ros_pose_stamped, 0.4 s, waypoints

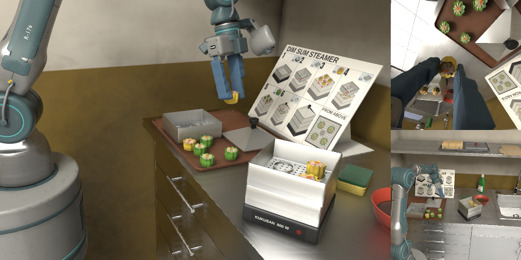R 558 -200 201, 8 -27 -96, 96 29 0, 33. Camera 84 -932 446, 41 83 -37, 90 -43 2
pose: {position: {x: 0.5582, y: -0.1996, z: 0.2010}, orientation: {x: 0.588, y: 0.796, z: -0.084, w: 0.115}}
gripper: {position: 0.0332}

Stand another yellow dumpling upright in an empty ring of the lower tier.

pose: {position: {x: 0.5403, y: -0.3005, z: 0.2021}, orientation: {x: 0.539, y: 0.827, z: -0.088, w: 0.132}}
gripper: {position: 0.0328}
